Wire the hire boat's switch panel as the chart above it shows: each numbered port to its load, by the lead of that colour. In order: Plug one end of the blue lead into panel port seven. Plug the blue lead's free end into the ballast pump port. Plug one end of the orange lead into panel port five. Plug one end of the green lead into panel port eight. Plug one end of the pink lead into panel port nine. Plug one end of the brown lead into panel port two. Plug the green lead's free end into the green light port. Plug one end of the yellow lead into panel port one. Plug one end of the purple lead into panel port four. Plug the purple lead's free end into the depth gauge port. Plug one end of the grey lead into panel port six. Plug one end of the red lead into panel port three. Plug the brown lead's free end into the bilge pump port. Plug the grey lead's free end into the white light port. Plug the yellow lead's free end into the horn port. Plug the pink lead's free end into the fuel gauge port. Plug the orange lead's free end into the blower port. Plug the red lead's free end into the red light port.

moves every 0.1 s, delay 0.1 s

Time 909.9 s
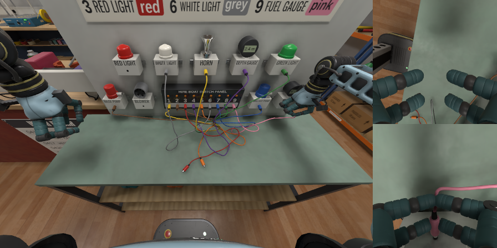C548 R621599357500600504400500501000t519495608i519507608m481511608r481488608e614542278 L419570309500600500473500596026t519521609i519479609m481479609r481521609e376542252 E500548

hold
hold
hold
R500499500
R500499501
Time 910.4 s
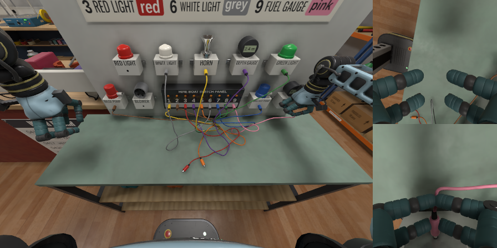C548 R621599357500600504400500501000t519495608i519507608m481511608r481489608e614542279 L419570309500600500473500596026t519521609i519479609m481479609r481521609e376542253 E500548

R500499502
hold
hold
R500500501
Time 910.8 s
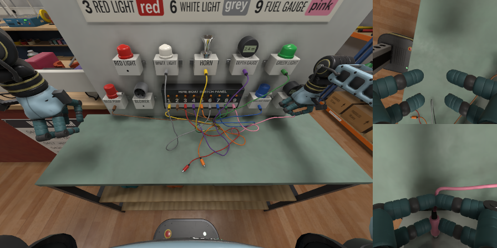C548 R621599358500600504400500501000t519495608i519507608m481511608r481489608e613542280 L419570310500600500473500596026t519521609i519479609m481479609r481521609e376542253 E500548

hold
hold
hold
Rt500510492i500485487m500484488r500516487
R500499501t500511491i500484486m500483487r500517486
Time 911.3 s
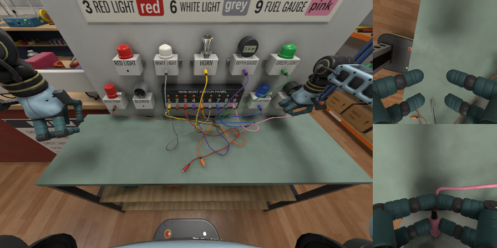C548 R621599358500600504400500501000t519495608i519506608m481511608r481489608e613542280 L419570310500600500473500596026t519521609i519479609m481479609r481521609e376542253 E500548

R500499502i500484485m500483486
R500499504
R500500506
R499500508
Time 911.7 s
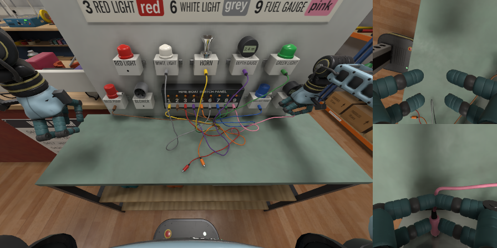C548 R621599359500600504400500501000t519496608i519506608m481510608r481489608e613542281 L419570310500600500473500596026t519521609i519479609m481479609r481521609e376542253 E500548

R499501511
R499501513
R499502511
hold
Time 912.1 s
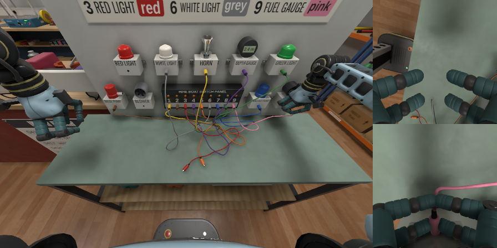C548 R621599361500600504400500501000t519496608i519506608m481511608r481489608e611543284 L419570310500600500473500596026t519521609i519479609m481479609r481521609e376542254 E500548

R500502506
R500501502
R500501499
R500501497
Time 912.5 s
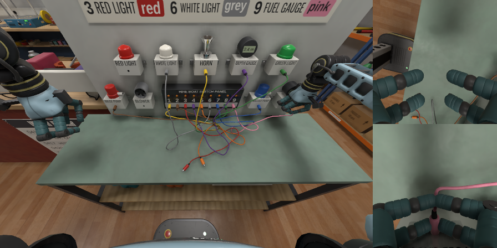C548 R621599361501600505400500501000t519496608i519506608m481510608r481489608e611543284 L419570310500600500473500596026t519521609i519479609m481479609r481521609e376542254 E500548

hold
hold
R500500499
hold
hold
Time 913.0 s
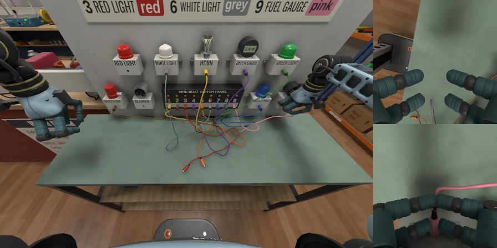C548 R621599360500600504400500501000t519496608i519506608m481510608r481489608e612543281 L419570310500600500473500596026t519521609i519479609m481479609r481521609e376542253 E500548

R500500500t500508492i500486488m500485488r500515487 L510503498500505500500
Rt500499497i500497495m500494495r500506494 L522507497500511500500
R500500501t500488500i500510500m500506500r500495500 L542513495500520500500
Rt500488501i500515502m500510501r500491501 L559517494500528500500e512486529
Rt500485502i500515502m500511501r500490501 L571521493500533500500e518481538
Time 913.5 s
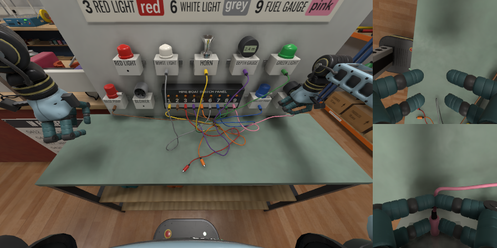C548 R621599360500600504400500501000t519494607i519506607m481511608r481488608e612542282 L423571309500600500480500598026t519521609i519479609m481479609r481521609e377541256 E500548

R500499499t500492501r500493501 L576523492500536500500
R500494497t500496501i500504501m500503501r500497501 L578524491500537499500
R500488492 L579524491500537498500
R501481480499497501500i500499500m500499500r500501500 L578526493500536498500
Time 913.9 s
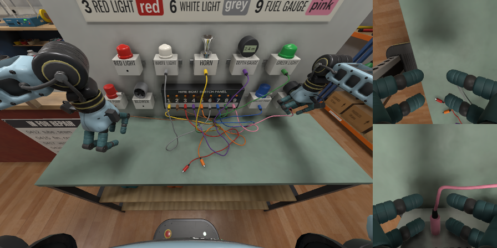C548 R621599360500600504400500501027t519479609i519522609m481522609r481479609e612542281 L450579307498600500523501597026t519521609i519479609m481479609r481521609e384535270 E500548

R503477465498494501500 L577530496500535498500
R505476446497490501500 L576535502500533498500e560501551
R507478432496486500500 L574540507500532498500
R509481423496483500500 L572543511501531498500
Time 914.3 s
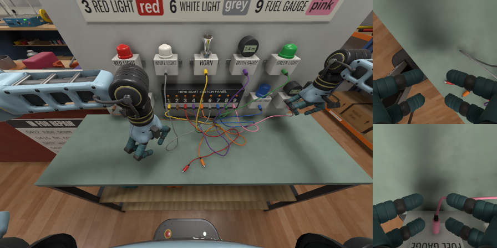C548 R622593353500600503400500497026t519479609i519521609m481521609r481479609e618541272 L473588306498600500556501583026t519521609i519479609m481479609r481521609e402533289 E500548

R510484420497480500500 L571545512501530498500
R511486420497479501500 L568546513501528498500
R511488424498479501500 L563547513501526498500
R509490437498482501500 L550547511501521498500
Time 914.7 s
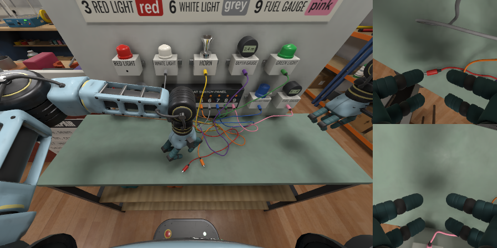C548 R625587328500600501403501477026t519479609i519521609m481521609r481479609e627547249 L497602310498600499582502557026t519521609i519479609m481479609r481521610e426539302 E500548

R506493452498487500500e500521468 L536545510502515498500
R503495472498492500500e499515484 L519536507502509498500
R500498487e500506495 L508525504
Re500500501 L502513502
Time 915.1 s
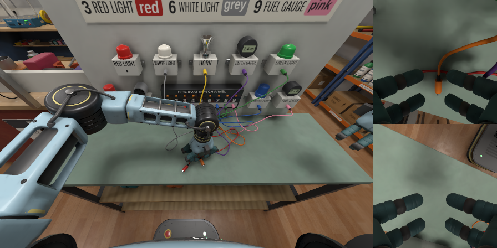C548 R628584307500600501409500458026t519479609i519521609m481521609r481480609e628556235 L514619314498600499593502536026t519521609i519479609m481479609r481521610e441548305 E500548

L500506500
hold
hold
hold
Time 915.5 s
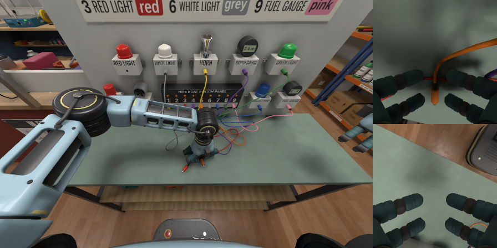C548 R628583306500600499410500457026t519479609i519521609m481521609r481480609e628556235 L515623315499600500594501534026t519521609i519479609m481479609r481521610e442549305 E500548

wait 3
R498498498 L498500500
hold
hold
R498499499
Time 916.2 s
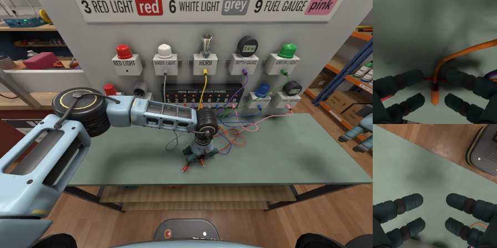C548 R628583306500600499410499457026t519479609i519521609m481521609r481480609e628556235 L515623315500600500594500534026t519521609i519479609m481479609r481521610e441549305 E500548

hold
L499499499
hold
L499501499
L499506498
L499510498500500499500
L500512498
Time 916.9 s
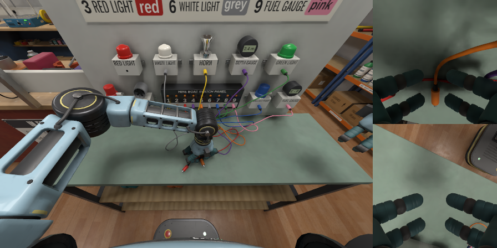C548 R628583306500600499410499457026t519479609i519521609m481521609r481480609e628556235 L515624315500600500594500534026t519521609i519479609m481479609r481521610e441550305 E500548

L500510498
L500506498
hold
hold
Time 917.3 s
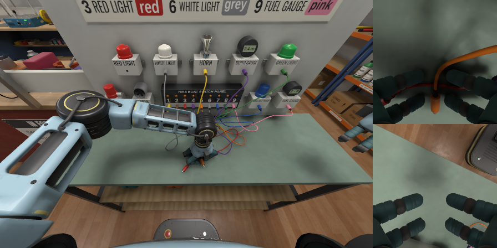C548 R628583306500600499410499457026t519479609i519521609m481521609r481480609e628556235 L515627315500600500594500534025t519521609i519479609m481480609r481520609e442551305 E500548

L499502499500499500500t500495500i500505500m500505500r500495500
hold
hold
L499502499t500496501i500504501m500504501r500496501
Lt500496501i500504501m500504501r500496501
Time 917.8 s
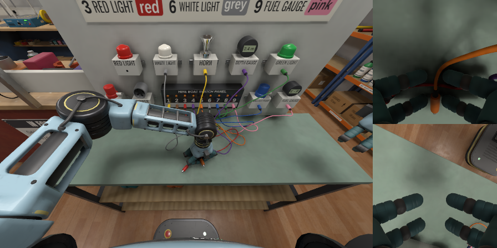C548 R628583306500600499410499457026t519479609i519521609m481521609r481480609e628556235 L515627315500600500594500535016t519516608i519484608m481484608r481516608e441551305 E500548

L499502499t500496501i500504501m500504501r500496501
Lt500495500i500504500m500504500r500495500
Lt500495500i500505500m500499500r500501500
Lt500495500i500505500
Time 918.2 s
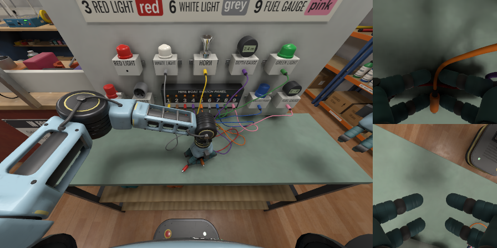C548 R628583306500600499410499457026t519479609i519521609m481521609r481480609e628556235 L515627315500600500594500535007t519511609i519488609m481487609r481513609e441551305 E500548

Lt500495500i500505500
Lt500499501i500502501
Lt500498498i500504497m500505498r500495498
L499501499t500495495i500509493m500510494r500490494
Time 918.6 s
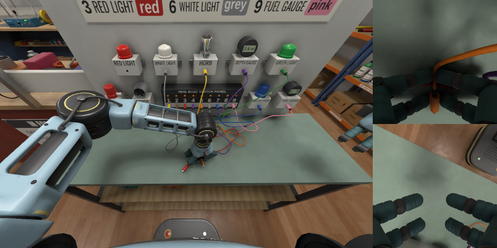C548 R628583306500600499410499457026t519479609i519521609m481521609r481480609e628556235 L515627315500600500594500535001t519507609i519491609m481486609r481514609e442551305 E500548

L499498499499500500500t500492493i500512490m500513491r500487491
L498488500499499500500i500512491
R499499499 L497475501500496500500t500493495m500511492
L494461504500485500500
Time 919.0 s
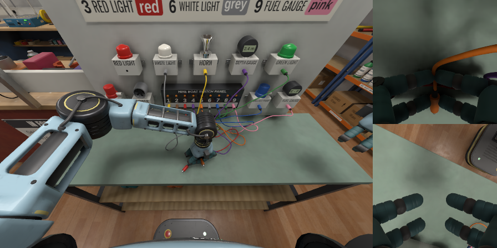C548 R628583306500600499410499457026t519479609i519521609m481521609r481480609e628556235 L515627315500600500594500535000t519507608i519492608m481489608r481512608e441551305 E500548

L491452506500471500500e491474498
L489447508500457500500e490472497
L489448508500447501500e492472496
L489458507499440501500i500511492e492475495
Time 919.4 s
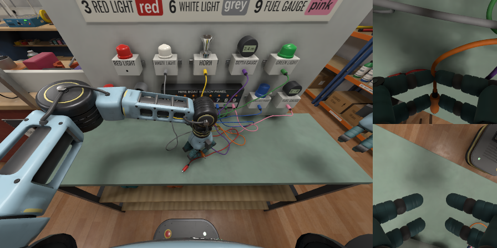C548 R628583306500600499410499457026t519479609i519521609m481521609r481480609e628556235 L513614317500600500584500554000t519507608i519492608m481489608r481511608e438543305 E500548

L491470504499436501500
L492480502500434500500
L494484500500433500500
L493487498500432500500
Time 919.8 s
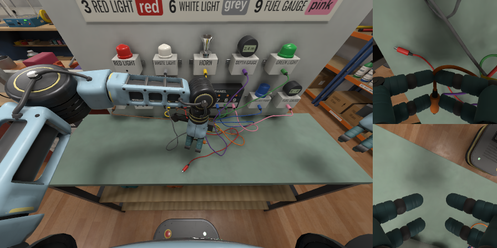C548 R628583306500600499410499457026t519479609i519521609m481521609r481480609e628556235 L510599319500600500520500598000t519507608i519492608m481489608r481511608e435535303 E500548

L490489495500432500500
L483493491500432501500
L476496487500434501500
L469500486499441500500
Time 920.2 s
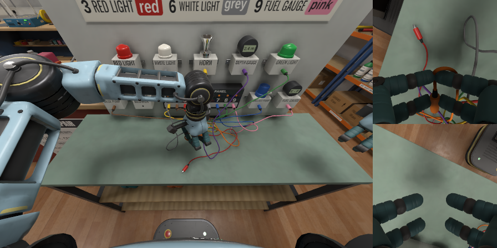C548 R628583306500600499410499457026t519479609i519521609m481521609r481480609e628556235 L507596318500600500444500583000t519507608i519492608m481489608r481511608e432531301 E500548

L465501487499451500500
L462502489499466500500
L460503490499480500500
L458503490500490500500
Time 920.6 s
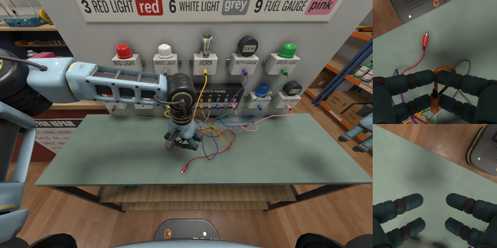C548 R628583306500600499410499457026t519479609i519521609m481521609r481480609e628556235 L496596314500600500406500535000t519507608i519492608m481489608r481511608e422527298 E500548

L457503490500493501500e464499483
L457503491500494501500e464500481
L458503491499494501500
L464503493499495501500
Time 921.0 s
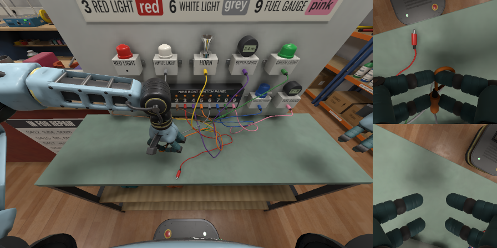C548 R628583306500600499410499457026t519479609i519521609m481521609r481480609e628556235 L482597311500600500403500524000t519507608i519492608m481489608r481511608e409527292 E500548

L472502494
L483501496500498501500
hold
hold
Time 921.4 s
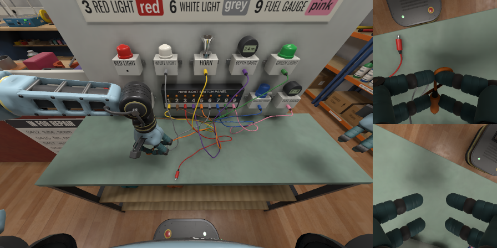C548 R628583306500600499410499457026t519479609i519521609m481521609r481480609e628556235 L472598309500600500402500520000t519507608i519492608m481489608r481511608e400529286 E500548

hold
hold
hold
L494499501500499500500
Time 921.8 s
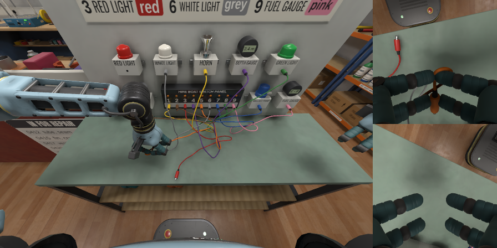C548 R628583306500600499410499457026t519479609i519521609m481521609r481480609e628556235 L471598309500600500402500519000t519507608i519492608m481489608r481511608e400529286 E500548

L489498502
L481497505500497499500
L474496507500496499500
L468496509500494500500
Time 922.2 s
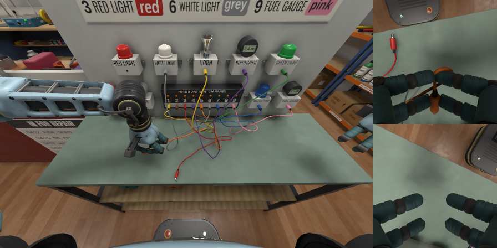C548 R628583306500600499410499457026t519479609i519521609m481521609r481480609e628556235 L468598310500600500402500517000t519507608i519492608m481489608r481511608e397530284 E500548

L466495510500494500500
L466495511500494500500
L467495512501494500500
L471495515501494501500
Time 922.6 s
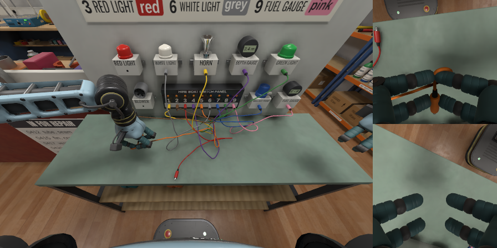C548 R628583306500600499410499457026t519479609i519521609m481521609r481480609e628556235 L457596314501600499401501510000t519507608i519492608m481489608r481511608e390532278 E500548

L476495519501495501500
L483494524501495501500e501497500
L489495528502496500500e506496506
L493495531503496500500e508496509
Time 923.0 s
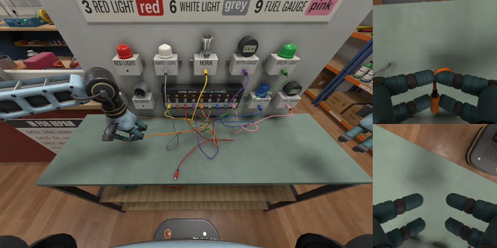C548 R628583306500600499410499457026t519479609i519521609m481521609r481480609e629556235 L449594321500600500400500504000t519507608i519492608m481489608r481511608e388534275 E500548

L495495530503496500500e510496511
L496496524
L497497517502498500500
L498498509
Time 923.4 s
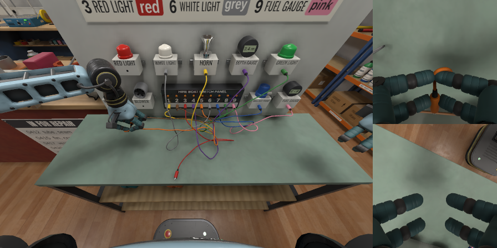C548 R628583306500600499410499457026t519479609i519521609m481521609r481480609e628556235 L448593331500600502400500500000t519507608i519492608m481489608r481511608e390532278 E500548

L498499504501499500500
hold
hold
hold
L500500504501500500500
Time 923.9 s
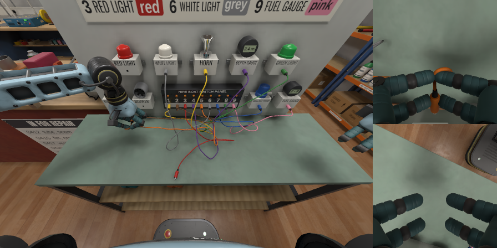C548 R628583306500600499410499457026t519479609i519521609m481521609r481480609e628556235 L447593333500600503400500499000t519507608i519492608m481489608r481511608e391532279 E500548

L501501511
L503502520502500500500
L503504527502500500500
L504505530503500500500
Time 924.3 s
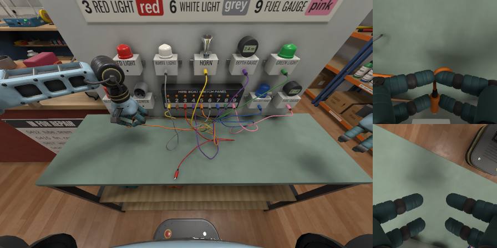C548 R628583306500600499410499457026t519479609i519521609m481521609r481480609e628556235 L448593337500600504400500499000t519507608i519492608m481489608r481511608e393532281 E500548

L503506530503500500500
L503508526
L502509520
L501509514
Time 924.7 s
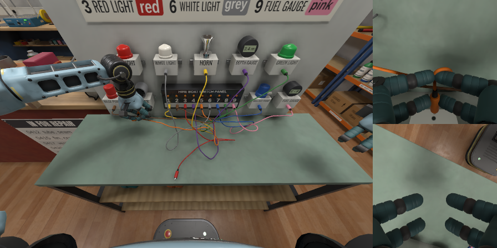C548 R628583306500600499410499457026t519479609i519521609m481521609r481480609e628556235 L449596347500600506400500499000t519507608i519492608m481489608r481511608e398533286 E500548

L500507509
L499504504
hold
hold
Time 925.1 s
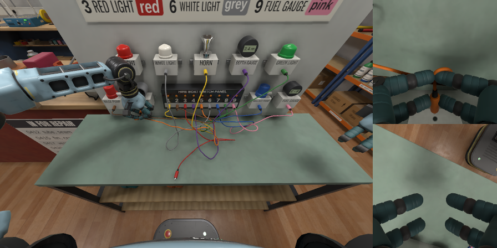C548 R628583306500600499410499457026t519479609i519521609m481521609r481480609e628556235 L450598351500600507400500499000t519507608i519492608m481489608r481511608e401534289 E500548

L499500499501500500500
hold
hold
L498500502
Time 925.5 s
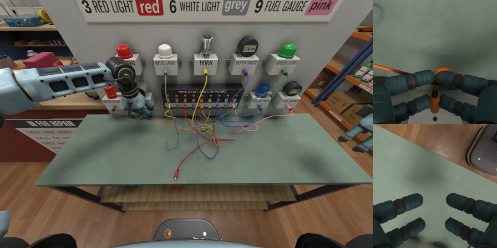C548 R628583306500600499410499457026t519479609i519521609m481521609r481480609e628556235 L450598351500600507400500499000t519507608i519492608m481489608r481511608e401534289 E500548

L498501505
L498502508
L499502509501500499500
L499501507
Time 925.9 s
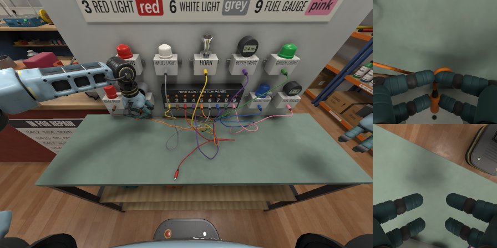C548 R628583306500600499410499457026t519479609i519521609m481521609r481480609e628556235 L449599353500600507400500499000t519507608i519492608m481489608r481511608e401534289 E500548

L499500505
hold
hold
hold
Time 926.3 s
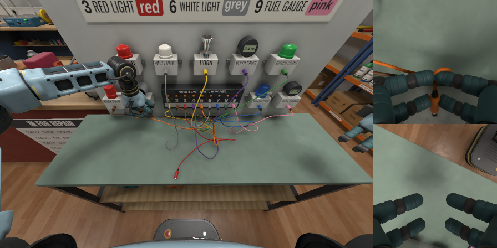C548 R628583306500600499410499457026t519479609i519521609m481521609r481480609e628556235 L449599355500600508400500499000t519507608i519492608m481489608r481511608e402535290 E500548

hold
L499500500
L499500501
L499500502
hold
L498499501
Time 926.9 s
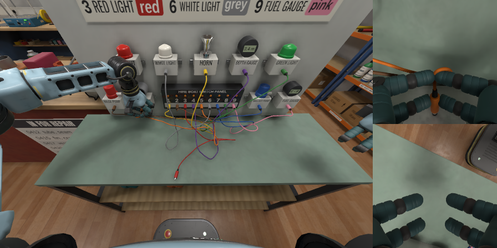C548 R628583306500600499410499457026t519479609i519521609m481521609r481480609e628556235 L449599355500600508400500499000t519507608i519492608m481489608r481511608e403535290 E500548

hold
hold
L499500500
hold
